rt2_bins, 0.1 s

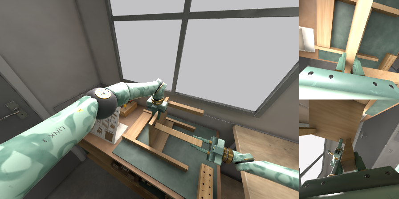R 415 -206 259, 41 91 2, -79 36 -49, 32. L 561 -11 274, -1 1 -100, -41 -91 0, 20. Base. Head 3 36. Camera 120 4 734, 80 5 -59, 6 -100 0

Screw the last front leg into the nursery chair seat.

0 128 128 128 141 156 129 254 128 128 128 128 128 128 255 128 128 128 128 128
